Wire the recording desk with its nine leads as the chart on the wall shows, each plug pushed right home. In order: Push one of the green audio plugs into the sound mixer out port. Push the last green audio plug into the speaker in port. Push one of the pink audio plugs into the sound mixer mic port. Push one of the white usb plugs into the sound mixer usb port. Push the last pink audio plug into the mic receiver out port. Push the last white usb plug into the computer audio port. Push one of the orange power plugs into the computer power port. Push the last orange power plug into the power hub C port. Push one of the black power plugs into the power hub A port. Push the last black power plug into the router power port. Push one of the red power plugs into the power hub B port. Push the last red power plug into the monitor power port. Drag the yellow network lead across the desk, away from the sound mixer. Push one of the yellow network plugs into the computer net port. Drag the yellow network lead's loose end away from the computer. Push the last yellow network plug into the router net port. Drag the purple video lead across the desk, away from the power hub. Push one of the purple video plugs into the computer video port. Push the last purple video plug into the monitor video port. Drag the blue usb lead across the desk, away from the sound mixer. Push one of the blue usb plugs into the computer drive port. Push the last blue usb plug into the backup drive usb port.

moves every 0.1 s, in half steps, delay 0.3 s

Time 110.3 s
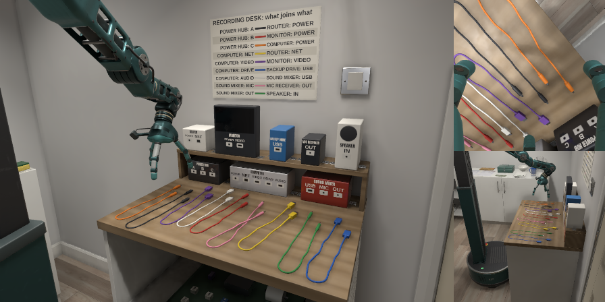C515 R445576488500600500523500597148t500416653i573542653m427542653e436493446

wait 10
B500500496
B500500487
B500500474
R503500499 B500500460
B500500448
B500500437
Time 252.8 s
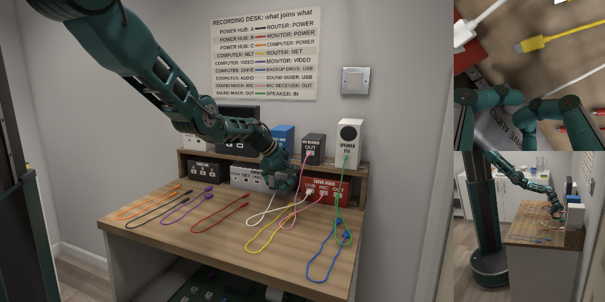C515 R539597483511598518401512495013t500483639i490494621m485508639e481522420

R503500514
R502496513
hold
hold
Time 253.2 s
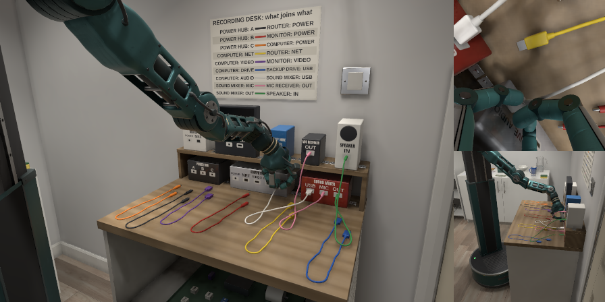C515 R540597484511598518401512495013t500483639i490494621m485508639e481520422

R499494509
R499494506
R496494502
R496494500
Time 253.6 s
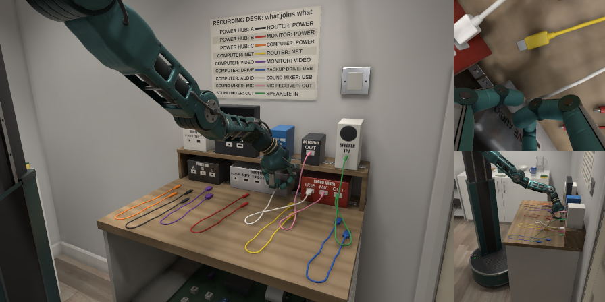C515 R540597484511598518401512495013t500483639i490494621m485508639e481520422

R496496500
hold
hold
Rt500514489m518489486
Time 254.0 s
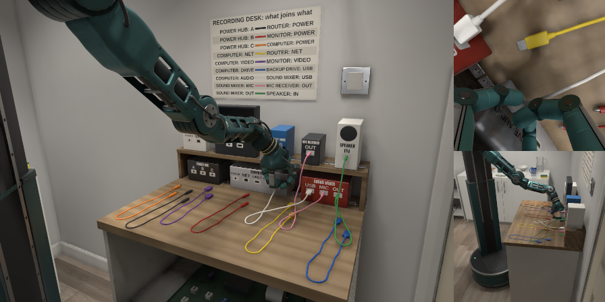C515 R540596484511598519401512495013t500483639i490494621m485508639e480523420

Rt500500499m501500500
Rt500499500i501501500m499500500
Rt500498500m498501500
Rt500498500i503502501m497501500
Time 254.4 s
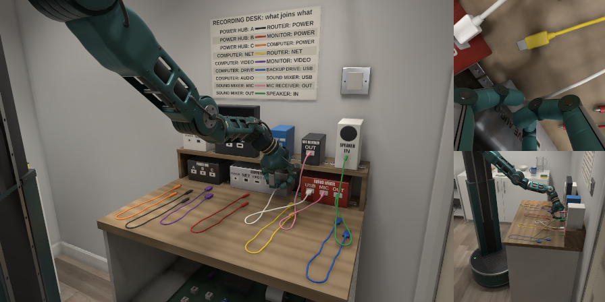C515 R540596484511598519401512495014t500483639i490494621m485508639e480523420

Rt500498499i503502501m497502500
Rt500494498i515509508m494503499
Rt500495498i521512512m496502498
Rt500499498i520511512m499501498
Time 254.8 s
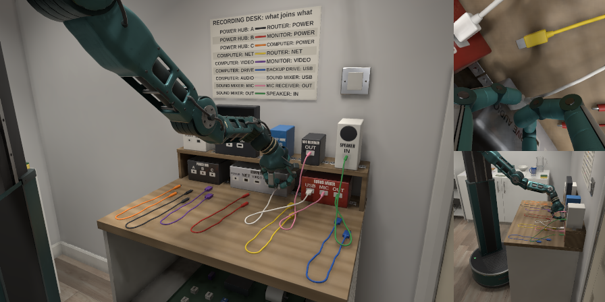C515 R539596484511597519401512495015t500480640i492496621m484509639e480523420

Rt500503499i513508508
Rt500503499i507504504m501499499
Ri505503502
R499496497i504502502
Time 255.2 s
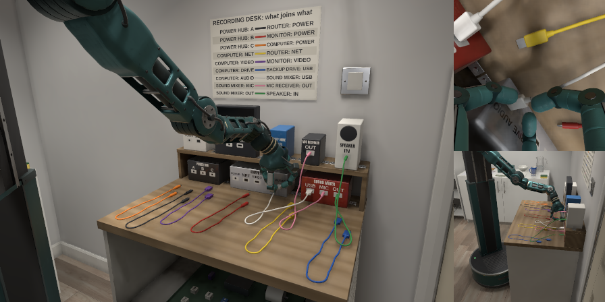C515 R539596484511597519401512495025t500477637i514508634m480511637e480523420

R498492496i504502502
R494488490
R491486483i500500501
R489486472i499499500
